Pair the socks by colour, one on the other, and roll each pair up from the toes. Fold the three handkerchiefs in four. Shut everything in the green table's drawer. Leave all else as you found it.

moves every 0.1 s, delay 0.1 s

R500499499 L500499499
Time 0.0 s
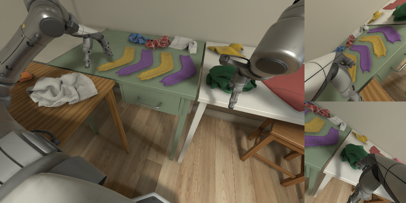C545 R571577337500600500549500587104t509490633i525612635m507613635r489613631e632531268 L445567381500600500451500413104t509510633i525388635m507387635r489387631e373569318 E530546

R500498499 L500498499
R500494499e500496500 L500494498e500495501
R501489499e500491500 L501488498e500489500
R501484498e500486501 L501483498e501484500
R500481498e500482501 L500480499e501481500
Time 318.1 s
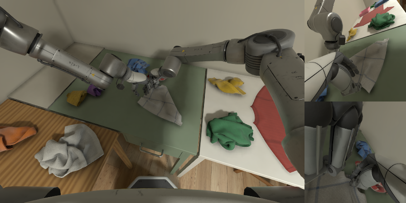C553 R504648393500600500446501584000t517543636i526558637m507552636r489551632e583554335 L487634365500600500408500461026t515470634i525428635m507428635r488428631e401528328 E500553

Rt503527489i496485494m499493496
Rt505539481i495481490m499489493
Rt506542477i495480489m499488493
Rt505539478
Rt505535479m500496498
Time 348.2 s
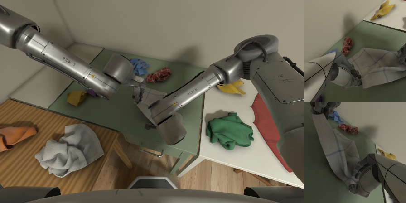C553 R522648322500600499536501593021t515530634i525568635m507568635r489565631e578558336 L484624349492598481461479410000t517460636i526448635m508448636r488448632e403521327 E500553

Rt501506500i500496500m500495500r500495500 Lt506454476
Rt501506500i500496500m500495500r500495500 Lt506454476
R501502500t501507499i500496500m500495500r500495500 Lt506454476
Rt501508499i500495500m500495500r500495500 Lt506454476
Ri500495500m500495500r500495500 Lt506454476
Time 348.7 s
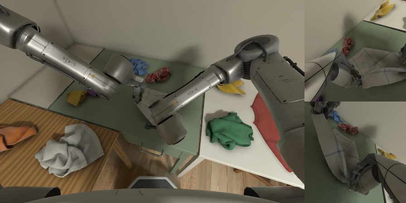C553 R522648322500600499536501593008t516537634i525561635m507560635r489557632e578558336 L484624349492598481461479410000t517460636i526448635m508448636r488448632e403521327 E500553

Rt501505500i500495500m500495500r500494500 Lt506454476
Rt501504500i500495500m500495500 Lt506454476
Rt501505500i500495500m500495500 Lt506454476
Rt500501500i499494499m500495500 Lt506454476
Rt501507498i499496498m500497499 Lt506454476
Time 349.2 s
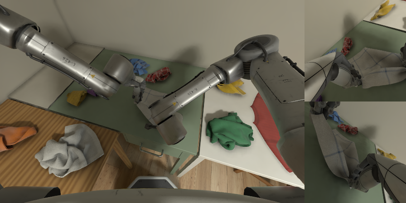C553 R522648322500600500536500593000t516539635i526556636m507555636r489551632e578558336 L484624349492598481461479410000t517460636i526448635m508448636r488448632e403521327 E500553

Rt503523492i496487495m499493497 Lt506454476
Rt505537483i495481491m499489494 Lt506454476
Rt506543479i494477489m499487493 Lt506454476
Rt506542478i495477488 Lt506454476
Rt506543478 Lt506454476
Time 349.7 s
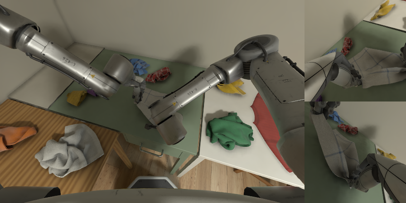C553 R522648322500600500536500593000t517539635i525555636m509555636r489551632e578558336 L484624349492598481461479410000t517460636i526448635m508448636r488448632e403521327 E500553

Rt506543478 Lt506454476
Rt506543478 Lt506454476
R500502500t506543478 Lt506454476
Rt506543478m496486493 Lt506454476
Rt506543478 Lt506454476
R501502500t506543478 Lt506454476
Rt506543478i494477489 Lt506454476
Rt506543478 Lt506454476
R501502500t506543478 Lt506454476
Rt506543478 Lt506454476
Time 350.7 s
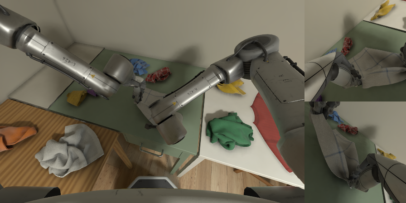C553 R523648323500600500536500593000t517539635i526554636m509555636r489551632e578558336 L484624349492598481461479410000t517460636i526448635m508448636r488448632e403521327 E500553

R500503500t506544478i493477489 Lt506454476
Rt506544478 Lt506454476
Rt506544478 Lt506454476
Rt506544478m496485493 Lt506454476
Rt506544478 Lt506454476
Rt506544478 Lt506454476
Rt506545477 Lt506454476
Rt506545477 Lt506454476
Rt506545477 Lt506454476
R503499499499500501500t506545477 L501499499t506454476
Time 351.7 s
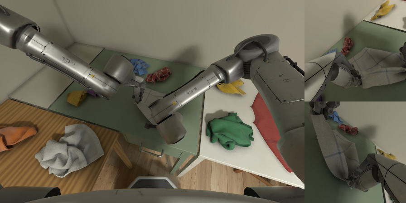C553 R522648323500600500536500593000t516539635i526553635m507554636r489551632e578558336 L484624349492598481461479410000t517460636i526448635m508448636r488448632e403521327 E500553

R505491500497500502500t506545477 L502498499t506454476
R506482501495499502500t506545477m498485492 L503497499t506454476
R507477502494499502500t506545477 L503496498t506454476
R508475503494499502500t506545477 L502495498t506454476
R508474504494499503500t506545478 L502494498t506454476
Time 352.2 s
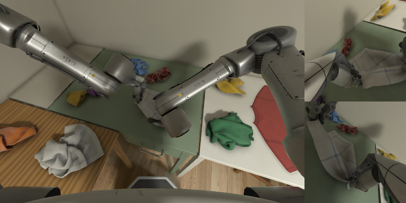C553 R525641323498600492535508593000t516539635i525553635m507555637r489551632e587548334 L485623348492598481462479410000t517460636i526448635m508448636r488448632e403520327 E500553

R510474506494499502500t506545478 L502493499t506454476
R512472508494500502500t506545477 L502493499499500501500t506454476
R513471511495500502500t506545477m498484491 L503491500498499501500t506454476
R515469513495499502500t506545477 L503489500498499501500t506454476
R515468513495499502500t506545477 L503487500498499501500t506454476
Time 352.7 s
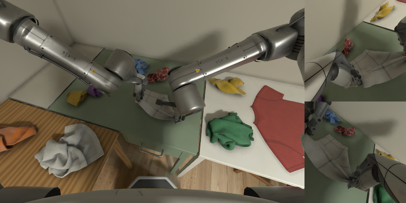C553 R530626328494598482533519592000t517539636i526553635m507555637r489551632e602532327 L486619349492597479462477410000t517460636i526448635m508448636r488448632e405515326 E500553

R515467511495499502500t506545477 L503486500498499501500t506455476
R514466507494499502500t506545477 L505482499497499501500t506455476
R514465503494499502500t506545477 L507476498496499502500t506455476e515473495
R515464499494499502500t506545477 L511469496495499502500t506455476e520467493
R516464497494498502500t506545477 L514463494494499503500t506455477
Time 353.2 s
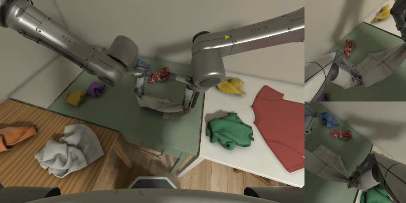C553 R538608331491596472530529591000t517539636i526553635m507555637r489551632e617519314 L488609348490596473464471411000t517460636i526447635m508448636r488448632e411503323 E500553

R515464496494498502500t506545477 L515461494494498503500t506455477
R513466496494499502500t506545477e517485477 L513462494494498503500t506455477
R510469496494499501500t506545477e513486481 L510466495495499502500t506455476
R507472496496499501500t506545477 L507470494496500501500t506455476
R505474496t506545477 L504474495498499501500t506455476
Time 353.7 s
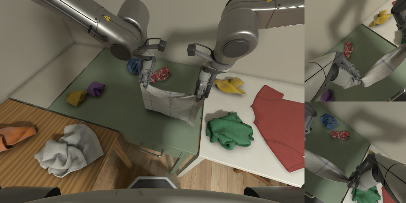C553 R545590330488592463527539588000t517539636i526553635m507555637r489551632e626511303 L495590345487592463468461414000t517459636i526447635m508448636r488448632e418489318 E500553

R503476495498499500500t506545477 L502476494499499501500t506455476
R502478494t506545477 L501478493498500501500t506455476
R500481494498500500500t506545477 L500481494t506455476
R499486495t506545477 L499486495t506455476e501493495
R499493497499500500500t506545477 L499492497499499500500t506455476
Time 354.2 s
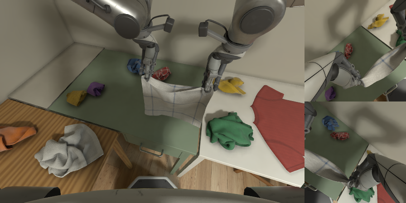C553 R547579327488591460526542587000t517539636i526553635m507555637r489551632e628508298 L496579343486591461469458415000t517459636i526447635m508448636r488448632e418483314 E500553

Rt506545477 Lt506455476
Rt506545477 Lt506455476
Rt506545477 Lt506455476
R499499499t506545477 Lt506455476
Rt506545477 Lt506455476
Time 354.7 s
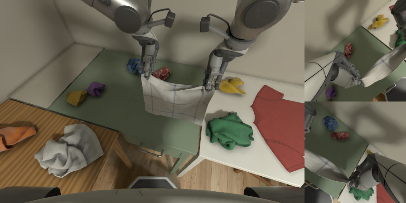C553 R547578327488591459526543587000t517539636i526553635m507555637r489551632e628508298 L496578342486590460470457415000t517459636i526447635m508448636r488448632e418483314 E500553

R498498499t506545477 L498500499t506455476
R497498499t506545477 Lt506455476
Rt506545477 Lt506455476
Rt506545477 Lt506455476
Rt506545477 Lt506455476
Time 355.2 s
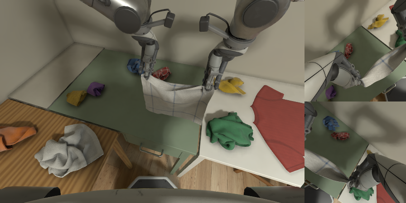C553 R546577327488591459526542587000t517539636i526553635m507555637r489551632e628507298 L496578342486590460470457415000t517459636i526447635m508448636r488448632e418483314 E500553

Rt506545477 Lt506455476
Rt506545477 Lt506455476
Rt506545477 Lt506455476
Rt506545477 Lt506455476
Rt506545477 Lt506455476
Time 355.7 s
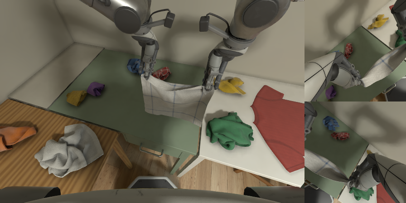C553 R546577327488591459526542587000t517539636i526553635m507555637r489551632e628507298 L496578342486590460470457415000t517459636i526447635m508448636r488448632e418483314 E500553

Rt506545477 Lt506455476
Rt506545477 Lt506455476
Rt506545477 Lt506455476
Rt506545477 Lt506455476
Rt506545477 Lt506455476
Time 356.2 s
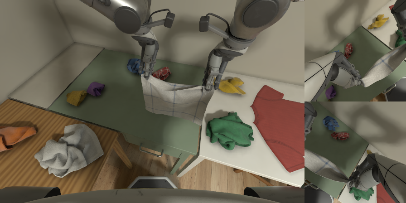C553 R546577327488591459526542587000t517539636i526553635m507555637r489551632e628507298 L496578342486590460470457415000t517459636i526447635m508448636r488448632e418483314 E500553

Rt506545477 Lt506455476
Rt506545477 Lt506455476
Rt506545477 Lt506455476
Rt506545477 Lt506455476
Rt506545477 Lt506455476
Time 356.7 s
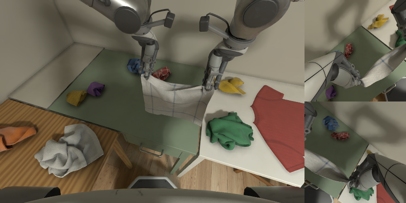C553 R546577327488591459526542587000t517539636i526553635m507555637r489551632e628507298 L496578342486590460470457415000t517459636i526447635m508448636r488448632e418483314 E500553

Rt506545477 Lt506455476
Rt506545477 Lt506455476
Rt506545477 Lt506455476
R499501498t506545477 L498501497t506455476
R496508493t506545477 L496508492501500500500t506455476
R493515488501500500500t506545477 L493515488t506455476
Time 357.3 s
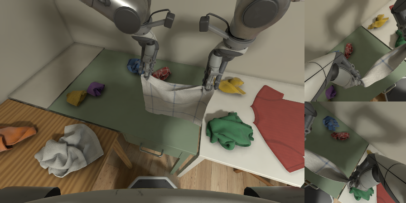C553 R546578327488591459526542587000t517539636i526553635m507555637r489551632e627508299 L496578342486591460470458415000t517459636i526447635m508448636r488448632e417483314 E500553

R493519488t506545477 L493519489t506455476
R495520492t506545477 L495520492501500499500t506455476
R498520496t506545477e495506508 L498521496t506455476
R499521499501500500500t506545477 L499522499t506455476
R501521505502500499500t506545477 L501521505501500500500t506455476
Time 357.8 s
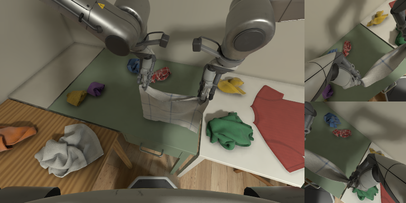C553 R544589323488591460526542587000t517539636i526553635m507555637r489551632e626511303 L494589338486591461469459414000t517459636i526447635m508448636r488448632e417488317 E500553

R502522511503500499500t506545477 L502522511502500499500t506455476e507515512
R504522518t506545477 L504522518503500499500t506455476
R505522521503500499500t506545477 L504523521503500499500t506455476
R506521523504500499500t506545477 L505522523504500498500t506455476
R505521523505500499500t506545477 L505522523505500498500t506455476
